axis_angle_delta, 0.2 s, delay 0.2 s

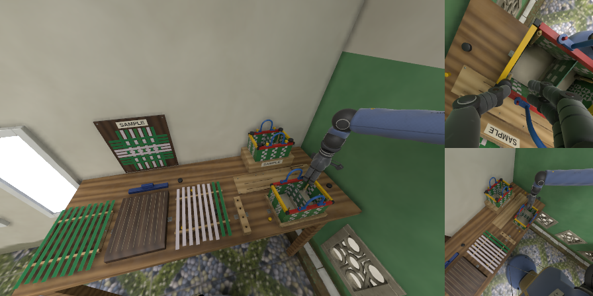R 671 -469 178, 1 0 -100, -69 72 -1, 32, tips 0 -28 176, 15 27 178, -15 27 178. Base. Camera 141 -5 828, 76 3 -65, 4 -100 -1

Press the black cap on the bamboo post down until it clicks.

position: 0.0 0.0 0.2; rotation: 0.56 0.83 0.07 0.3; gripper: 3.2; thumb: 0.0 -0.1 0.0; index: 0.0 0.0 0.0; middle: 0.0 0.0 0.0
base: 0.0 0.0 0.0
